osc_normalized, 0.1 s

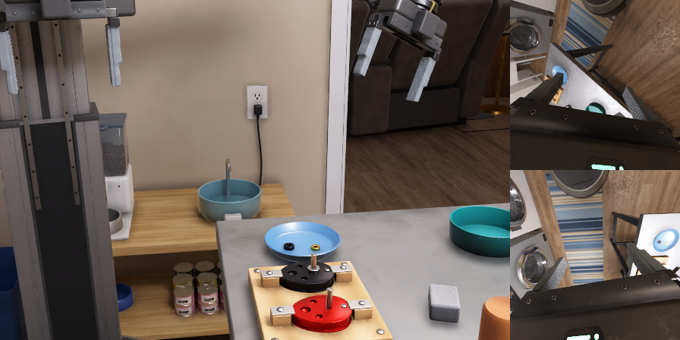R 453 41 223, 1 0 -100, 0 100 0, 110. L 385 532 170, 16 -43 -89, -12 89 -44, 110. Camera 1231 35 372, -89 29 -34, 31 95 -1

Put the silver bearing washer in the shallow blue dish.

[0.000, 0.000, 0.000, 0.000, 0.000, 0.000, -1.00, -0.027, -0.042, -0.094, -0.104, -0.013, 0.005, -1.00]
